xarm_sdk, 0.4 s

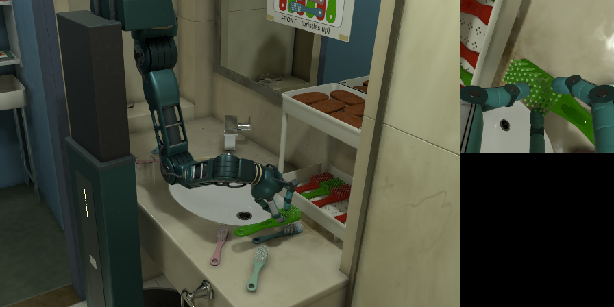R 235 -398 107, 46 -13 -88, -86 17 -48, 35, tips 0 -19 148, 25 14 151, -25 14 152. Base. Camera -636 -1215 855, 57 69 -43, 78 -63 3
arm.set_servo_cartesian([234.8, -397.6, 107.0, -151.4, -2.1, -102.4])
arm.set_gripper_position(198)
arm.move_thumb(0.0, -19.0, 148.1)
arm.move_index(24.9, 14.4, 151.5)
arm.move_middle(-25.0, 14.4, 151.6)
base.move(0.0, 0.0, 0.0)

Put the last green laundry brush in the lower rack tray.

arm.set_servo_cartesian([297.7, -401.1, 150.2, -150.2, -7.5, -85.9])
arm.set_gripper_position(112)
arm.move_thumb(0.0, -18.4, 147.9)
arm.move_index(9.9, 5.6, 145.2)
arm.move_middle(-10.0, 5.6, 145.3)
